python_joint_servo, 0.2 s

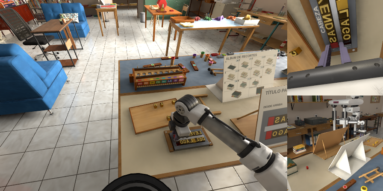R joints 102 87 -91 132 86 -91 -61, 529 -210 42, 1 0 -100, -100 -1 -1, 23. Torso joints 601. Base. Head -8 43. Camera 252 -12 597, 72 -10 -69, -14 -99 0
arm.servo_j([1.785, 1.511, -1.594, 2.308, 1.504, -1.591, -1.059])
arm.gripper.move(0.023)
torso.move(0.601)
base.move(0.000, 0.000, 0.000)
head.move(-0.141, 0.755)

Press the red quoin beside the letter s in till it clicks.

arm.servo_j([1.785, 1.505, -1.607, 2.306, 1.491, -1.586, -1.060])
